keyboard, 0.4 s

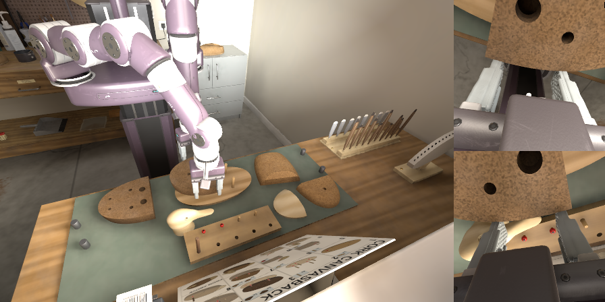R -41 529 413, 0 100 -3, 98 1 22, 61. L -111 530 585, -2 100 1, -85 -2 -52, 60. Base. Camera 644, 3 65 76, 100 -4 0

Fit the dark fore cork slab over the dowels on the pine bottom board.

R> f4 x1 L> f4 x1
